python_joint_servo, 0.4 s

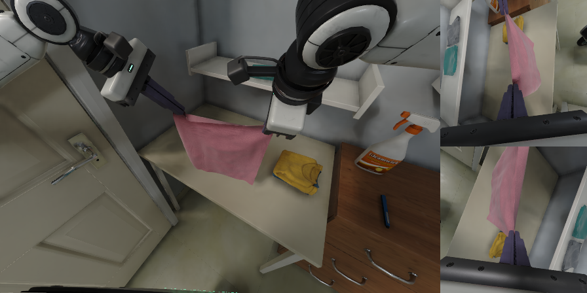R joints 111 32 -85 120 83 -98 10, 453 -104 1137, 50 -6 -86, 84 -22 50, 2. L joints 88 53 -64 107 96 -77 -56, 516 142 1146, 36 -48 -80, -84 22 -50, 2. Torso joints 403. Base. Head 3 46. Camera 151 4 1374, 70 3 -72, 5 -100 0
right.servo_j([1.931, 0.553, -1.475, 2.094, 1.448, -1.708, 0.176])
right.gripper.move(0.002)
left.servo_j([1.542, 0.926, -1.120, 1.864, 1.669, -1.346, -0.972])
left.gripper.move(0.002)
torso.move(0.403)
base.move(0.000, 0.000, 0.000)
head.move(0.049, 0.798)

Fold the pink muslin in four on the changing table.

right.servo_j([1.900, 0.546, -1.485, 2.148, 1.443, -1.702, 0.240])
right.gripper.move(0.000)
left.servo_j([1.500, 0.970, -1.126, 1.938, 1.655, -1.324, -0.948])
left.gripper.move(0.000)
head.move(0.051, 0.798)
